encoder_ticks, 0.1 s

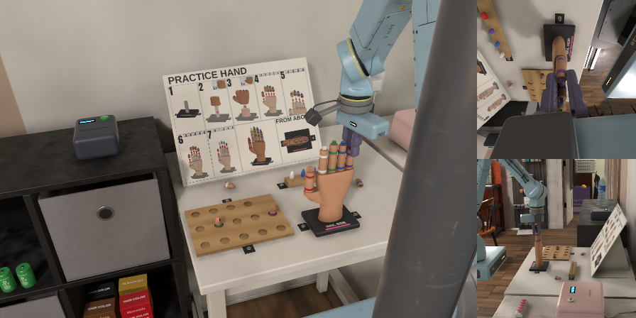R joints -6 12 -18 125 -7 51 47, 427 -62 192, 0 1 -100, -97 -24 0, 13. Torso joints 472. Base. Camera -216 359 608, 83 -23 -51, -28 -96 -3
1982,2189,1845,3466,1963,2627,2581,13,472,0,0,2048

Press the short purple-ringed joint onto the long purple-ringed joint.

1982,2188,1845,3466,1963,2629,2580,8,472,0,0,2048
